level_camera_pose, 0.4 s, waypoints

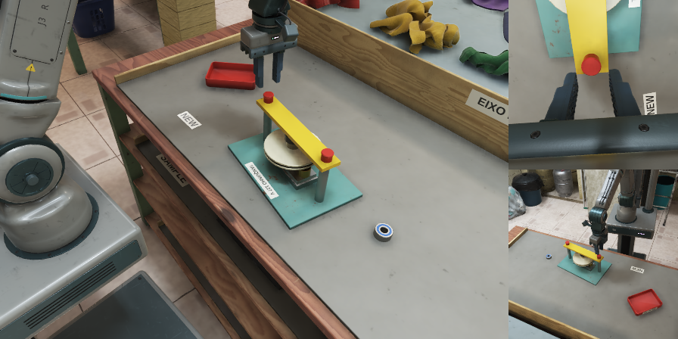R 31 460 754, 0 100 0, -87 0 -48, 33. Base. Camera 661, 0 70 71, 100 0 0
R508615439500600500413500452033 B500500500

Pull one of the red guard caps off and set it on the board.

R509628439500600500413500451033
